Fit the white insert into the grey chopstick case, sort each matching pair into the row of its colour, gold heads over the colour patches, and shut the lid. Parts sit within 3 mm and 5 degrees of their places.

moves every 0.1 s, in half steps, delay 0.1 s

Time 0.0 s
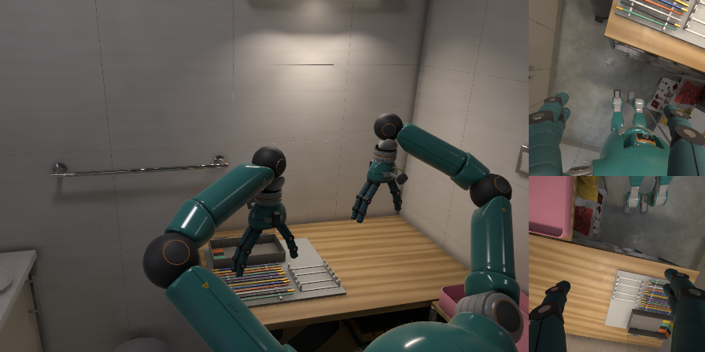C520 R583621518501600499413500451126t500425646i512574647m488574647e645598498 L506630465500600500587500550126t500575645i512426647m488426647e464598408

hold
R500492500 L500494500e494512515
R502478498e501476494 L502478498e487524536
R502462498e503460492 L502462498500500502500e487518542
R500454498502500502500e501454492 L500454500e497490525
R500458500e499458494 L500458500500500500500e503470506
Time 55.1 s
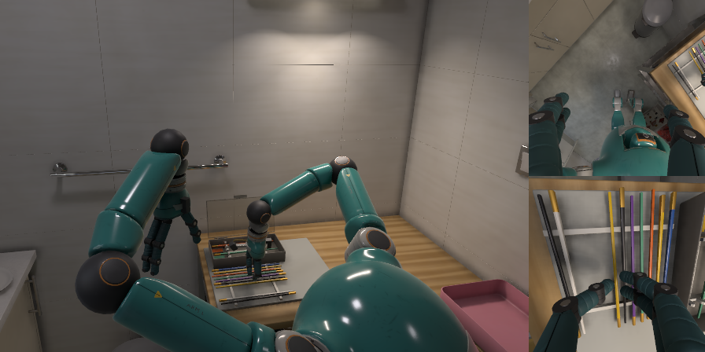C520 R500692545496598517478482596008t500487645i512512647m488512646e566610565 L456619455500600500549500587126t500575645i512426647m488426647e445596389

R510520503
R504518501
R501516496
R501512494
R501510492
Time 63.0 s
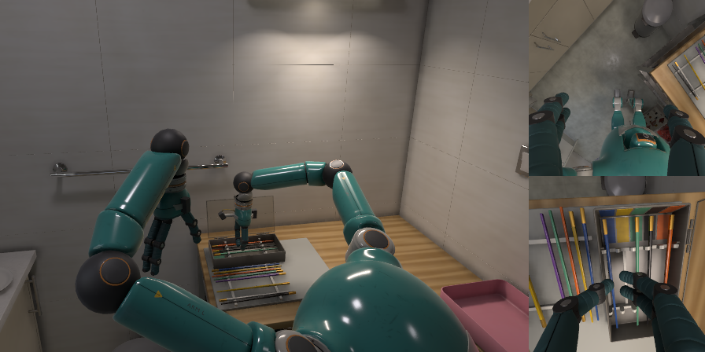C520 R489683573498599510478490597007t500487645i512511647m488511647e565611566 L456619455500600500549500587126t500575645i512426647m488426647e445596389

R527508398508498501500e512488496
R521514418506500501500
R512520452
R505522479500500500500
R501516496
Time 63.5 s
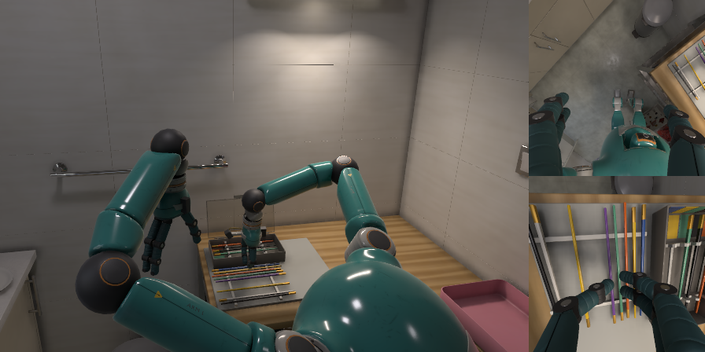C520 R494686552496598517478483596007t500487645i512511647m488511647e565609565 L456619455500600500549500587126t500575645i512426647m488426647e445596389

R500508498
R500502500
hold
hold
R512514502
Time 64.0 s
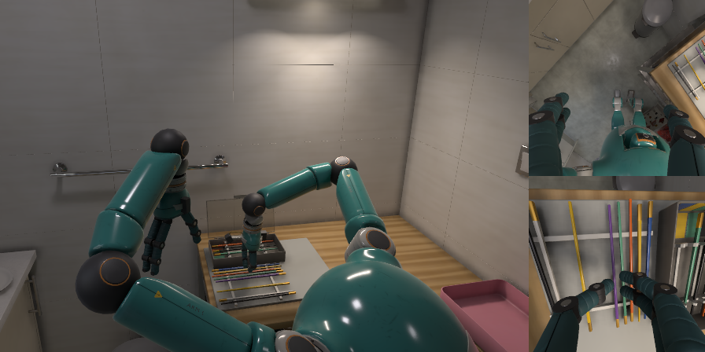C520 R494687552496599517477483596007t500487645i512511647m488511647e565610565 L456619455500600500549500587126t500575645i512426647m488426647e445596389

R525526505
R527528504
R521522503
R510520503
R504518501
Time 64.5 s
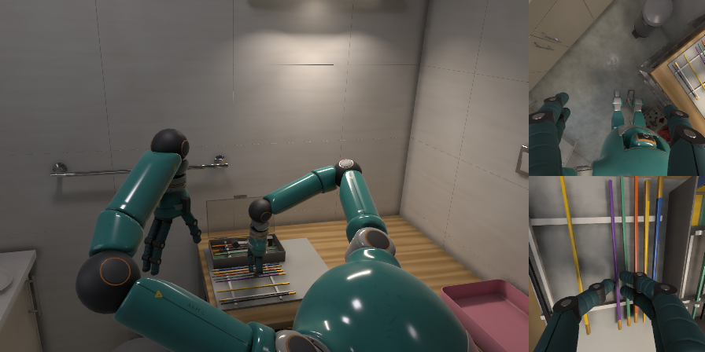C520 R500693553496599517478483596007t500487645i512511647m488511647e569612566 L456619455500600500549500587126t500575645i512426647m488426647e445596389

R502516498
R501512494
R501510494
R501510494
R502506488
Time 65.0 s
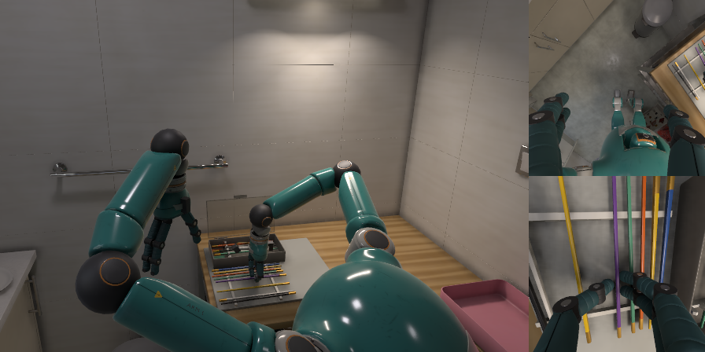C520 R500697552496599517477483596007t500487645i512511647m488511647e568613567 L456619455500600500549500587126t500575645i512426647m488426647e445596389

R504502483
R505500479
R506498481
R503486490
R498474500498500498500
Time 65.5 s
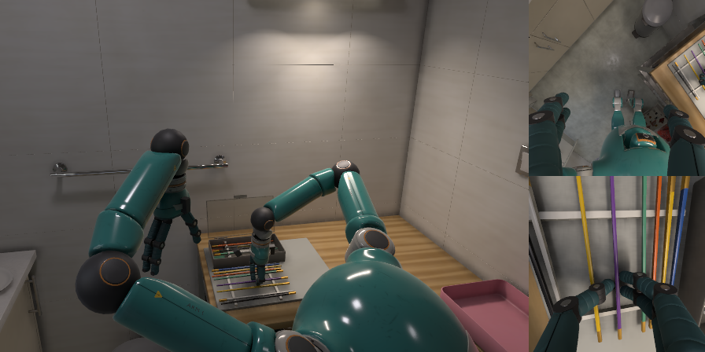C520 R501696548496599517477483596007t500488645i512511647m488511647e568613567 L456619455500600500549500587126t500575645i512426647m488426647e445596389

R491474525488498498500
R486484546477498495500e514498500
R488496548477498495500
R488504534483498496500
R494512519492500497500
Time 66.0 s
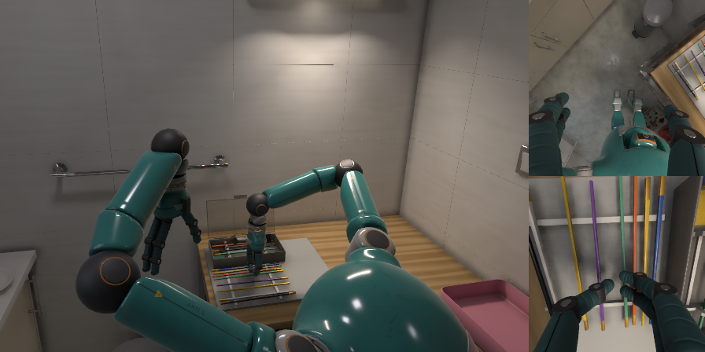C520 R498693556500600500476500597007t500488645i512511647m488511647e570613567 L456619455500600500549500587126t500575645i512426647m488426647e445596389

R499514506
R501516496
R503514492
R503510492
R503508492
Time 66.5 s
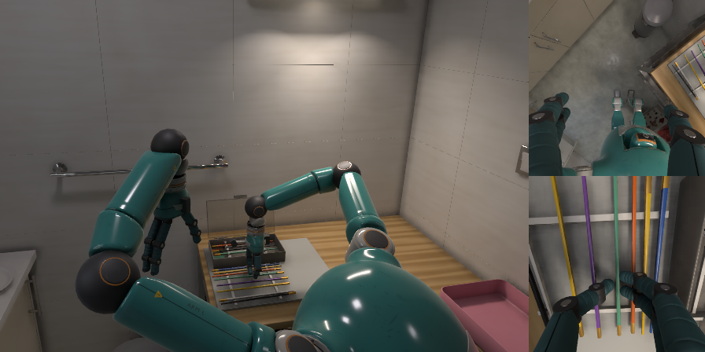C520 R499696555500600500476500597007t500488645i512511647m488511647e569614567 L456619455500600500549500587126t500575645i512426647m488426647e445596389

R501506494
hold
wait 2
Rt500505500i500494500m500495500
hold
Rt500505500i500494500m500494500
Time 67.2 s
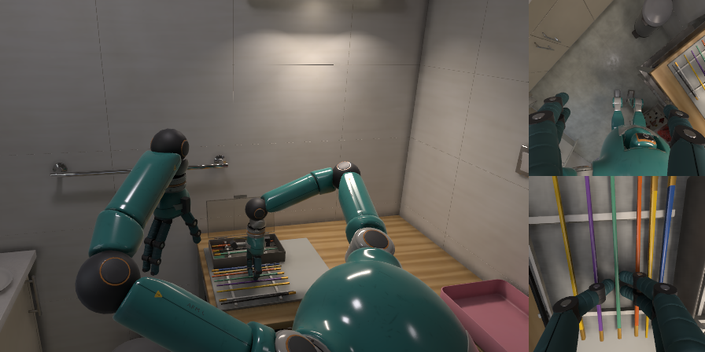C520 R499697555500600500476500597003t500489646i512510647m488510647e568614567 L456619455500600500549500587126t500575645i512426647m488426647e445596389

Rt500502499i500497499m500498499
Rt500505497i500495497m500496497
Rt500506497
R500490500t500508497i500494498m500494498
R500468500
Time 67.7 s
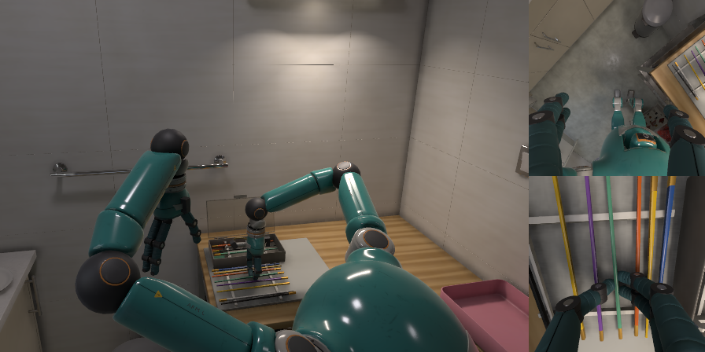C520 R499697555500600500476500597002t500490646i512508647m488509646e569614567 L456619455500600500549500587126t500575645i512426647m488426647e445596389

R499446504500488500500
R497430510500470500500
R494440519500444500500
R492468527500418500500e500494498
R490494532500400500500e494498499
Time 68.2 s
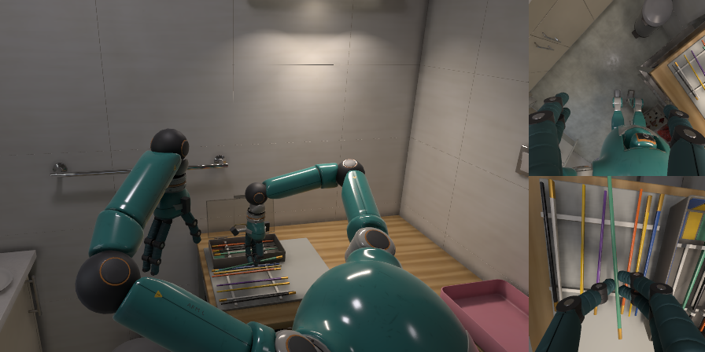C520 R498683558500600500448500585001t500490646i512508648m488509647e571612566 L456619455500600500549500587126t500575645i512426647m488426647e445596389

R488500534502394500500e492502501
R490500534502394500500e492504501
R490500534500394500500
R490500532500394500500
R488500532502394500500
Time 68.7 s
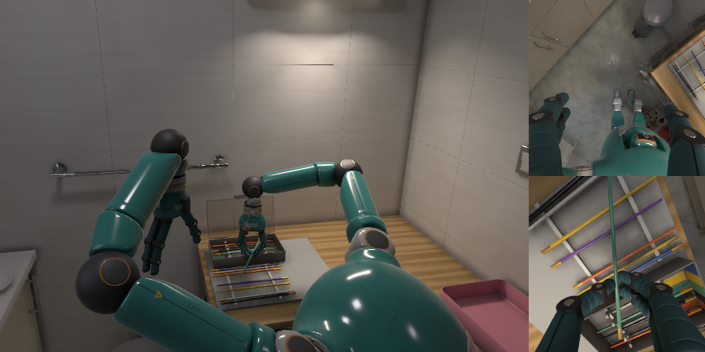C520 R495683566500600499400500506001t500490646i512508648m488509647e569613567 L456619455500600500549500587126t500575645i512426647m488426647e445596389

R490500534502394500500
R490500534500394500500e488506502
R490500534500394500500e486502500
R488500534502394500500e484502500
R486500544502396500500e478508501
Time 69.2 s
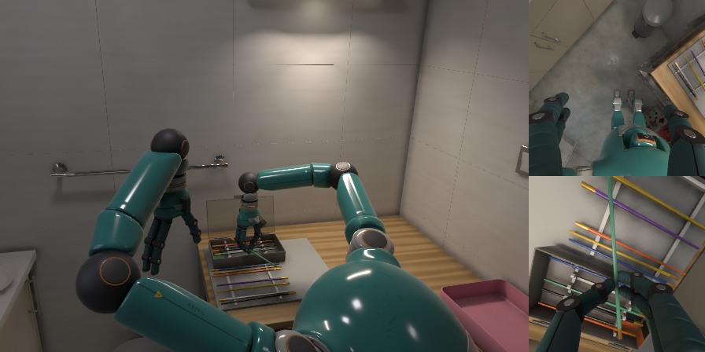C520 R492683575501600499439500421001t500490646i512508648m488509647e565615567 L456619455500600500549500587126t500575645i512426647m488426647e445596389

R482500559502400500500e472508500
R481502567502410500500
R479502569502424500500
R483510557500446500500
R488514534500470500500
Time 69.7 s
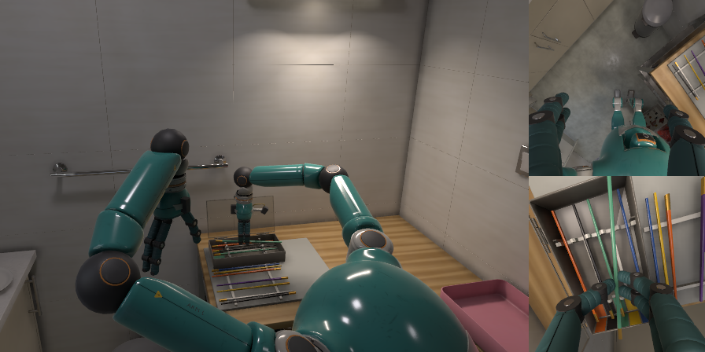C520 R487683591501600500514500401001t500490646i512508648m488509647e556619567 L456619455500600500549500587126t500575645i512426647m488426647e445596389

R496514515502486500500
R499508504
hold
R500502500
hold
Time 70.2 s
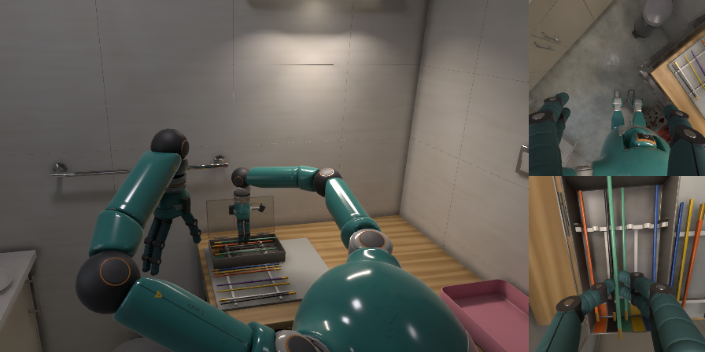C520 R486685594502600501524500403001t500490646i512508648m488509647e555620567 L456619455500600500549500587126t500575645i512426647m488426647e445596389

hold
hold
R499514492
R496528486500502500500
R497530490
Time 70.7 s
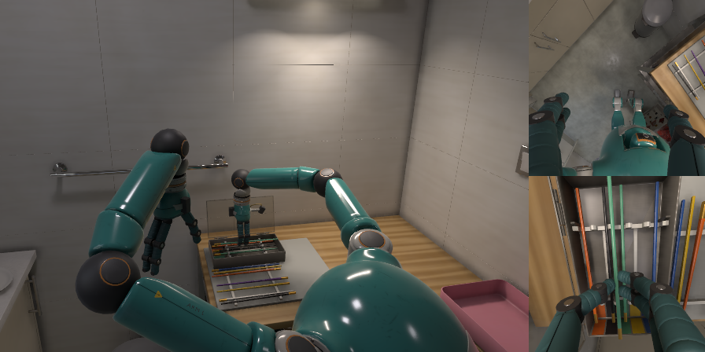C520 R486689593502600501523500403001t500490646i512508648m488509647e555621567 L456619455500600500549500587126t500575645i512426647m488426647e445596389

R499524496
R500514498
hold
hold
Rt500505498i500495498m500496499
Rt500502499i500498499m500499499
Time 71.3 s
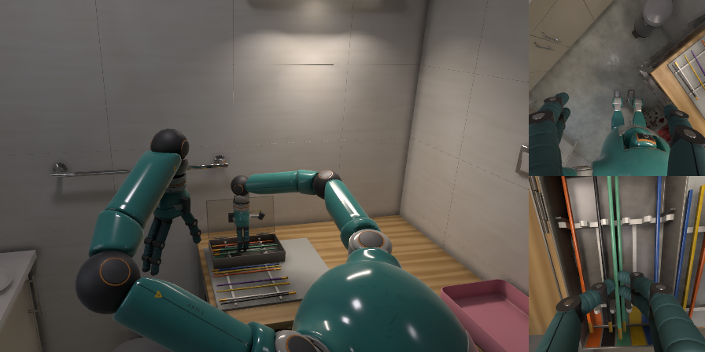C520 R486692592502600501523500403002t500490646i512508648m488509647e555622567 L456619455500600500549500587126t500575645i512426647m488426647e445596389

Rt500499500i500501500m500501500
Rt500498500i500502500m500502500
Rt500497500i500504500m500503500
Rm500503500
hold
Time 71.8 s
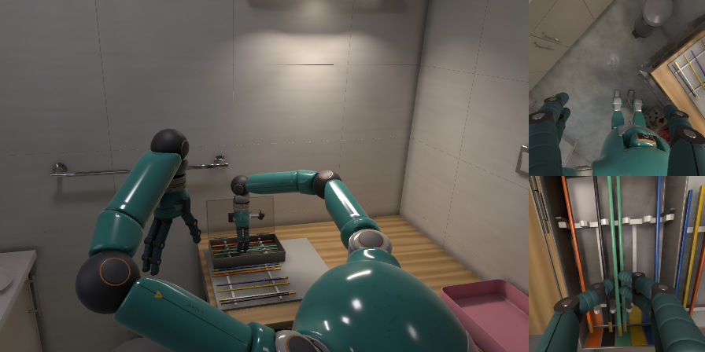C520 R486692593502600501523500403008t500487646i512512648m488512647e555622567 L456619455500600500549500587126t500575645i512426647m488426647e445596389

hold
R500496500
R500478498t500501500
R503458490i500500499m500499499e508480497
R512456454506500503500e534466497
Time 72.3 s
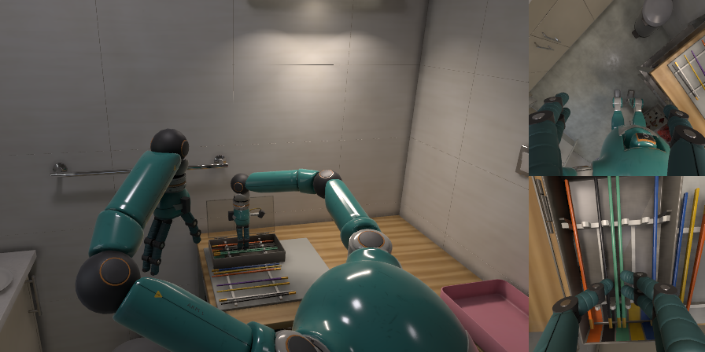C520 R486686591501600501523501403008t500487646i512512647m488512647e556620567 L455619455500600500549500587126t500575645i512426647m488426647e445596389

R521464416513500504500i500499499
R526480390515500504500
R527494385515500504500
R525508398513500504500
R519514419510500503500
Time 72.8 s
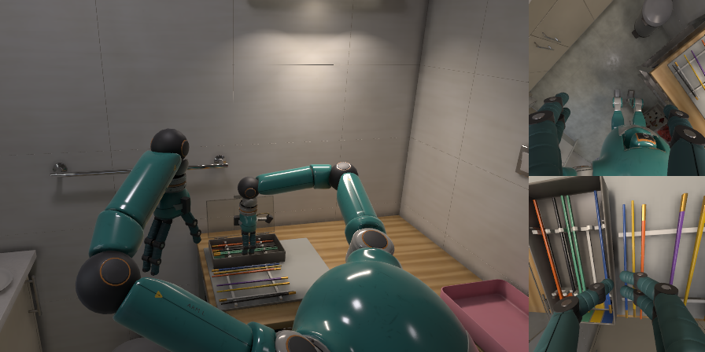C520 R493683566497599514522515404008t500487646i512512647m488512646e568614567 L456619455500600500549500587126t500575645i512426647m488426647e445596389

R511518450506500501500
R503520479
R501518496
hold
R500502500
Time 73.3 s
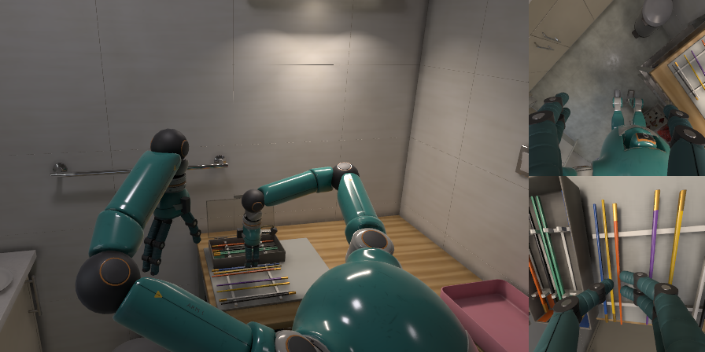C520 R494687560496598517522518404008t500487646i512512647m488512646e567615567 L456619455500600500549500587126t500575645i512426647m488426647e445596389

hold
hold
R515512504
R527522506
R525526507
R512524502
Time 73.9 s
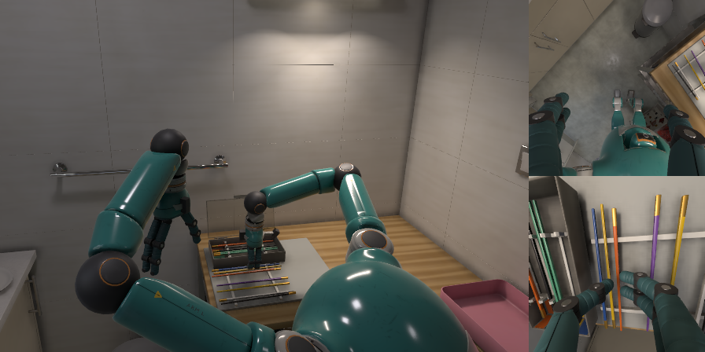C520 R498690560496598517522517404008t500487646i512512647m488512646e571616568 L456619455500600500549500587126t500575645i512426647m488426647e445596389

R504524501
R502520500
R500516498
R502512498
R502510498
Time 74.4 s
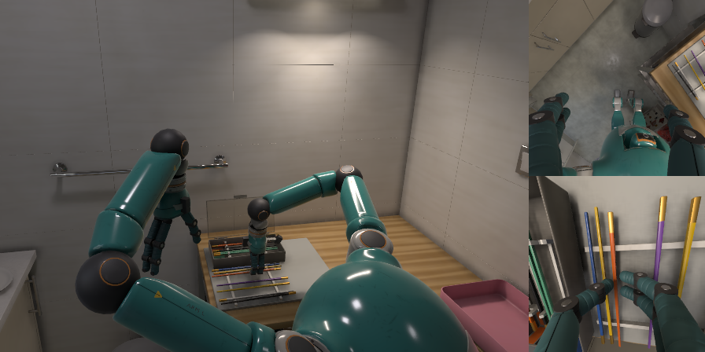C520 R499696560496598517522517404008t500487646i512512647m488512646e571618568 L456619455500600500549500587126t500575645i512426647m488426647e445596389

R501510496e500496500
Re498492498
hold
hold
hold
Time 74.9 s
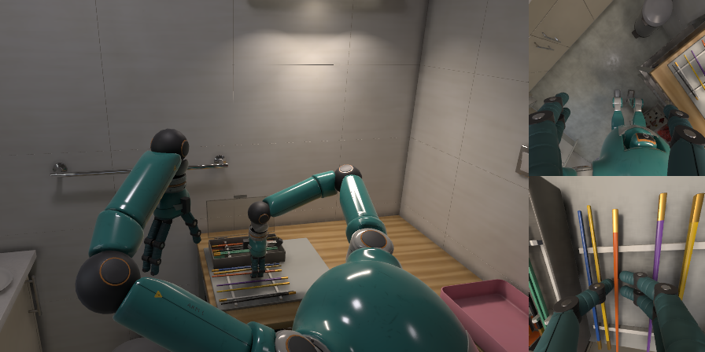C520 R499697560496598517522517404008t500487646i512512647m488512646e570617568 L456619455500600500549500587126t500575645i512426647m488426647e445596389

Rt500505499i500496500m500496500
Rt500506499i500495500
Rt500506500i500495500m500496500
Rt500501499i500498499m500499499
Rt500504498i500496498m500497499
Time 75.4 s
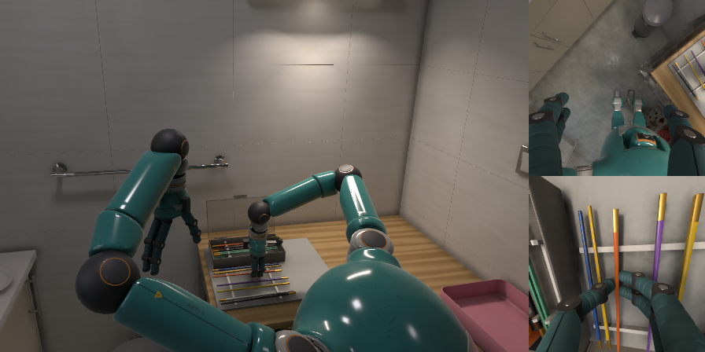C520 R499697560496598517522517404003t500490646i512510648m488510647e570617568 L456619455500600500549500587126t500575645i512426647m488426647e445596389

Rt500506496i500495497m500496498
R500498500t500506497i500495498
R500478500
R498454502498504500500
R497436506494524501500
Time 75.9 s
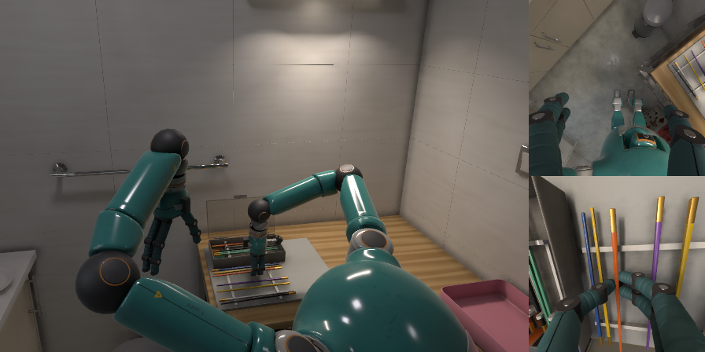C520 R499692560496599517521517404002t500490645i512510647m488509646e571616568 L456619455500600500549500587126t500575645i512426647m488426647e445596389

R494432513490546499500
R492454519482574500500
R489484524476594503500
R489500526477604509500e504504501
R491500525480606513500e516500500
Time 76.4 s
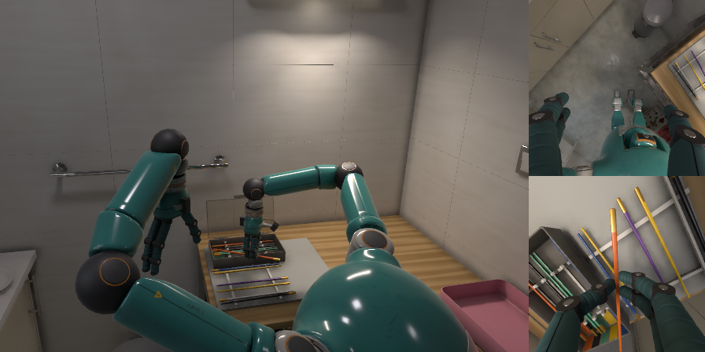C520 R497683565500600501453501412002t500490645i512509647m488509646e571615567 L455619455500600500549500587126t500575645i512426647m488426647e445596389

R493498525482606517500e530502500
R493500525485606520500e542508500
R493502523489606524500e546506498
R493500521493606525500e546504496
R492498519497602525500
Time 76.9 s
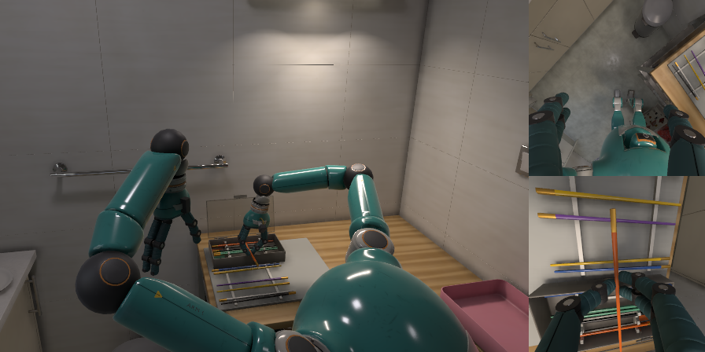C520 R494683572476597501403476500002t500490645i512509647m488509646e581616567 L456619455500600500549500587126t500575645i512426647m488426647e445596389

R492500519501598524500
R491502519507596521500
R489500520511594521500
R480502535513594518500
R470502565514594516500e430488503
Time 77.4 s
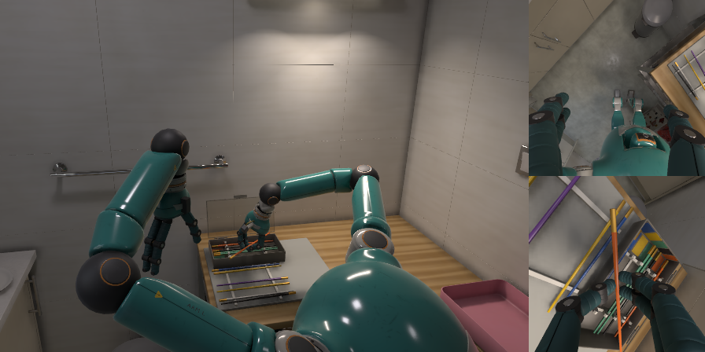C520 R491683578472591531436458564002t500490645i512509647m488509646e581617567 L456619455500600500549500587126t500575645i512426647m488426647e445596389

R462502580514584512500
R462502580513568508500
R474510560510546503500
R485514536506524501500
R494514515502510502500
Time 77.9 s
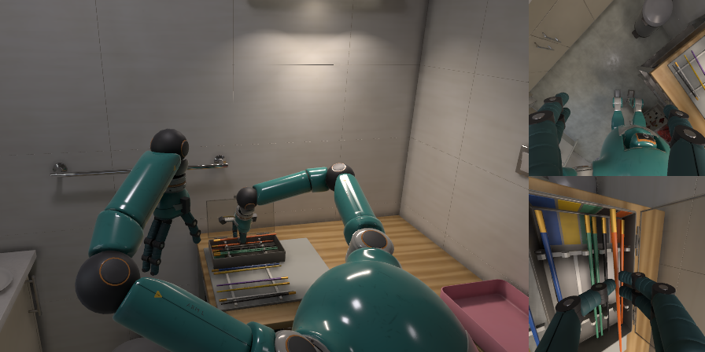C520 R483685596488585551479447582002t500490645i512509647m488509646e563616567 L455619455500600500549500587126t500575645i512426647m488426647e445596389

R499510504
R498504500
hold
hold
hold
R496510517
